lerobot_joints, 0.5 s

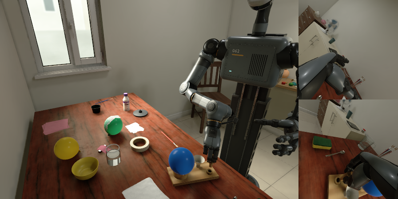R joints 24 20 -59 101 5 -69 48, 502 49 105, -1 0 -100, 93 38 -1, 10, tips 17 34 123, 25 59 124, 6 60 125, -13 41 58. L joints -26 13 4 122 -108 15 -144, 508 213 327, 69 -72 0, -72 -69 4, 96, tips 17 13 122, 29 -106 124, 6 -107 125, -18 -107 121. Torso joints 725. Base. Camera 1113 277 648, -64 -66 -40, -72 70 -1
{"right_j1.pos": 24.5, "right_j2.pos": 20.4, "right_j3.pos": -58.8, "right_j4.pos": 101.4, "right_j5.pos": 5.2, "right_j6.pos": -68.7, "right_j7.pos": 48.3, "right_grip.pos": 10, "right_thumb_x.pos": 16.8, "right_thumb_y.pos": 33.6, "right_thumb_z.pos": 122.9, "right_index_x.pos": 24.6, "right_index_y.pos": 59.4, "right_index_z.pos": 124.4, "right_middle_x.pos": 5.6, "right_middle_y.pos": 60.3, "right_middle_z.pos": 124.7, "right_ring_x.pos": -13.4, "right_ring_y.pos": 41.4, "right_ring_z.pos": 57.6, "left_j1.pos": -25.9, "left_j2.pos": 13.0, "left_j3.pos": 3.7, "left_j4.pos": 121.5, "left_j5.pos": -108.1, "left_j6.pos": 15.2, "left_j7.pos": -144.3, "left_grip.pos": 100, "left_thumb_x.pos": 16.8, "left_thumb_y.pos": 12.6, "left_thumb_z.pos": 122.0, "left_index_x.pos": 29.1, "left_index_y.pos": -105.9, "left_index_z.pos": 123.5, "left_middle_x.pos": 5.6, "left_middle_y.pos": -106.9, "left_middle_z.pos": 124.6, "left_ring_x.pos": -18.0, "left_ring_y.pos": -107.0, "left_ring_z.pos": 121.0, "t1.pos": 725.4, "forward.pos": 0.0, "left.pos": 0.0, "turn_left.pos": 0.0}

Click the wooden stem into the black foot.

{"right_j1.pos": 17.7, "right_j2.pos": 25.2, "right_j3.pos": -48.4, "right_j4.pos": 115.1, "right_j5.pos": 7.1, "right_j6.pos": -81.5, "right_j7.pos": 54.2, "right_grip.pos": 0, "right_thumb_x.pos": 20.8, "right_thumb_y.pos": 61.8, "right_thumb_z.pos": 110.8, "right_index_x.pos": 23.6, "right_index_y.pos": 44.6, "right_index_z.pos": 118.4, "right_middle_x.pos": 5.6, "right_middle_y.pos": 45.1, "right_middle_z.pos": 116.6, "right_ring_x.pos": -13.4, "right_ring_y.pos": 42.1, "right_ring_z.pos": 56.3, "left_j1.pos": -25.9, "left_j2.pos": 12.9, "left_j3.pos": 3.7, "left_j4.pos": 121.6, "left_j5.pos": -108.3, "left_j6.pos": 15.3, "left_j7.pos": -144.3, "left_grip.pos": 100, "left_thumb_x.pos": 16.8, "left_thumb_y.pos": 12.6, "left_thumb_z.pos": 122.0, "left_index_x.pos": 29.1, "left_index_y.pos": -105.9, "left_index_z.pos": 123.5, "left_middle_x.pos": 5.6, "left_middle_y.pos": -106.9, "left_middle_z.pos": 124.6, "left_ring_x.pos": -18.0, "left_ring_y.pos": -107.0, "left_ring_z.pos": 121.0, "t1.pos": 725.3, "forward.pos": 0.0, "left.pos": 0.0, "turn_left.pos": 0.0}
